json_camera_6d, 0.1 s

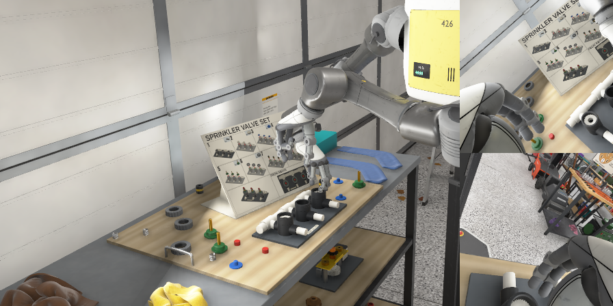R 292 103 1725, 7 95 30, 39 25 -88, 47, tips 13 18 134, 26 82 135, 7 80 135, -11 45 63. L 174 14 1340, 7 95 30, 64 19 -75, 54, tips 13 -16 134, 26 -85 136, 7 -86 135, -11 -43 71. Base. Camera 741, -7 -95 -30
{"right": {"position": [0.292, 0.103, 1.725], "rotation": [0.917, -0.182, 0.355, 0.393, 0.254, -0.884], "gripper": 0.047, "thumb": [0.013, 0.018, 0.134], "index": [0.026, 0.082, 0.135], "middle": [0.007, 0.080, 0.135], "ring": [-0.011, 0.045, 0.063]}, "left": {"position": [0.174, 0.014, 1.340], "rotation": [0.766, -0.250, 0.593, 0.639, 0.189, -0.746], "gripper": 0.054, "thumb": [0.013, -0.016, 0.134], "index": [0.026, -0.085, 0.136], "middle": [0.007, -0.086, 0.135], "ring": [-0.011, -0.043, 0.071]}, "base": [0.000, 0.000, 0.000]}

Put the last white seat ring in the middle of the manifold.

{"right": {"position": [0.291, 0.086, 1.720], "rotation": [0.917, -0.183, 0.355, 0.393, 0.253, -0.884], "gripper": 0.055, "thumb": [0.013, 0.015, 0.134], "index": [0.025, 0.086, 0.136], "middle": [0.007, 0.086, 0.135], "ring": [-0.011, 0.043, 0.070]}, "left": {"position": [0.174, 0.014, 1.340], "rotation": [0.766, -0.250, 0.593, 0.639, 0.189, -0.746], "gripper": 0.053, "thumb": [0.013, -0.016, 0.134], "index": [0.026, -0.085, 0.136], "middle": [0.007, -0.086, 0.135], "ring": [-0.011, -0.043, 0.071]}, "base": [0.000, 0.000, 0.000]}
